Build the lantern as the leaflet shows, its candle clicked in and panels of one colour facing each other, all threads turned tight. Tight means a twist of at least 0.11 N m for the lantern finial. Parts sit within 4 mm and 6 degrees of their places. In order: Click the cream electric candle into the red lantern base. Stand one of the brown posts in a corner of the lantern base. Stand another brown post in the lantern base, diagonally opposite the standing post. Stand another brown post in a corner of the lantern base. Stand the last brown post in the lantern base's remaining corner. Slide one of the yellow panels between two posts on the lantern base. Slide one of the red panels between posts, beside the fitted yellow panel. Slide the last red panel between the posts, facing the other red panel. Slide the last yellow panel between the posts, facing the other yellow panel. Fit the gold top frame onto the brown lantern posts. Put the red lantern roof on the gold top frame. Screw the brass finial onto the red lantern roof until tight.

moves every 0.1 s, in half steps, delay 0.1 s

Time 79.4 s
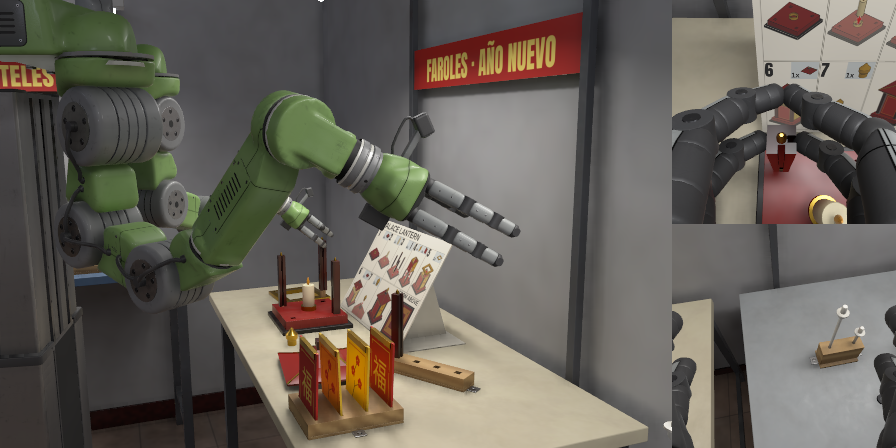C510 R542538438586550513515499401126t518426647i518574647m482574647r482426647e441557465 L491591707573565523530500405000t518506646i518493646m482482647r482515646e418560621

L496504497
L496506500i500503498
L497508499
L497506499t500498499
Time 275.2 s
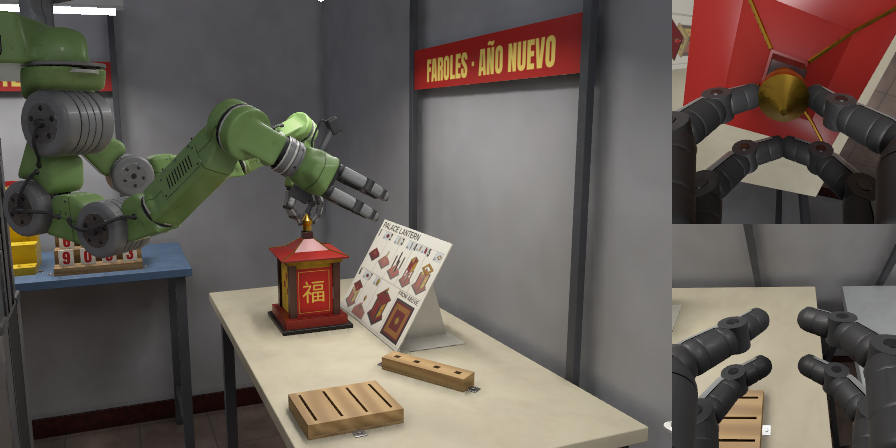C510 R515539508581550530535500406017t518483647i518517646m482517646r482483647e404548517 L477574691500600500412500453025t519520645i518479645m482495640r482505640e411533654

L513498500500610500500
L514498498500610500500
L513498494500610500500
L511498490500610500500
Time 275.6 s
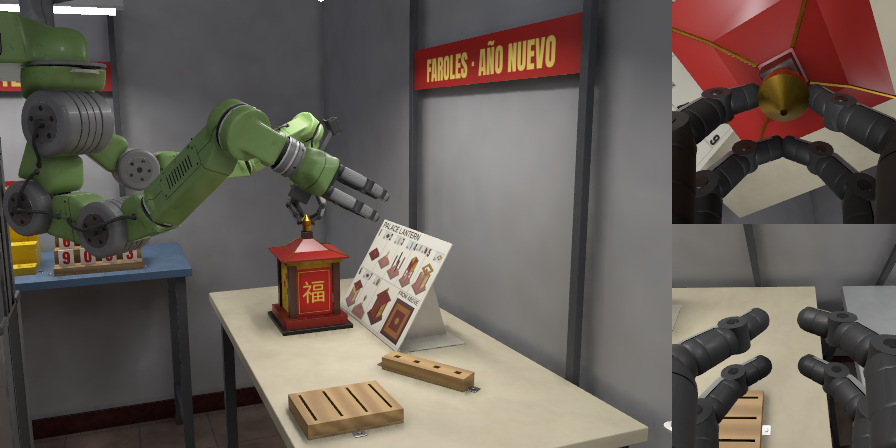C510 R515539508581550530534500406017t518483647i518517646m482517646r482483647e404548517 L480574691500600500405500531025t519520645i518479645m482495640r482505640e414533655

L509498487500610500500
L507498486500610500500
L503498483500610500500
L501498482500610500500
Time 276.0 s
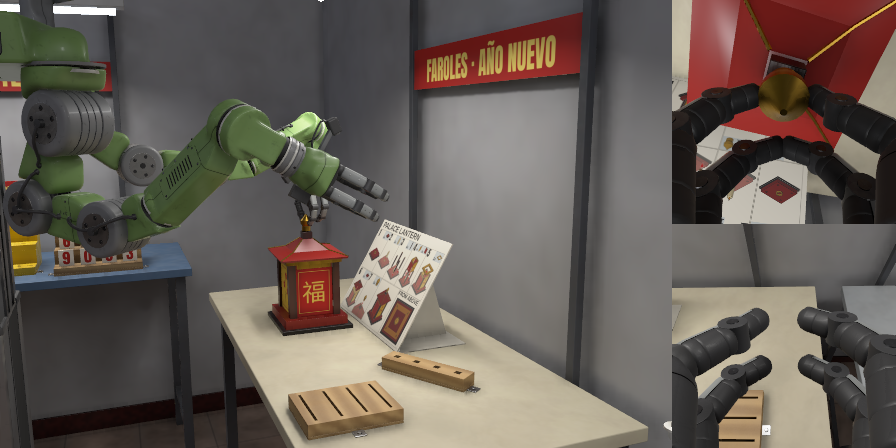C510 R515539508581550530535500406017t518483647i518517646m482517646r482483647e404548517 L483574689500600500457500591025t519520645i518479645m482495640r482505640e417534655

Re502502499 L498498481500610500500e502502490
L494498483500610500500
L490498483500610500500
L488498484500608500500
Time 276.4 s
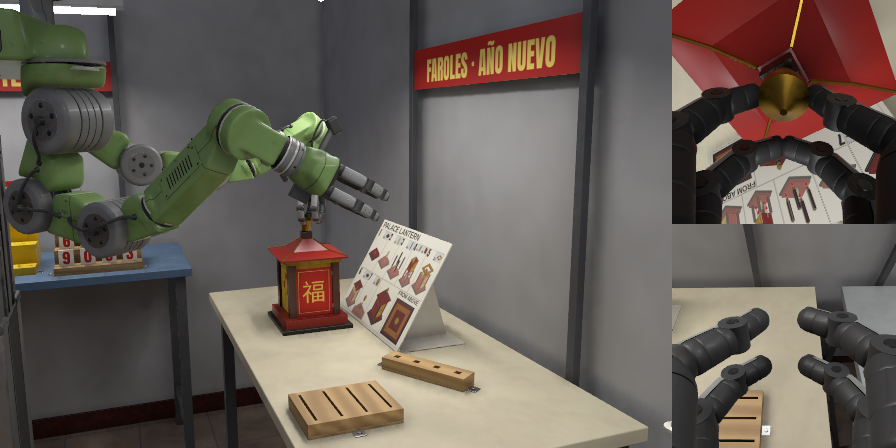C510 R515539508581550530535500406017t518483647i518517646m482517646r482483647e404548517 L483574685500600500536500593025t519520645i518479645m482495640r482505640e417536653

L485498487500608500500
L482498491500610500500
L481498491500610500500
L480498494500610500500
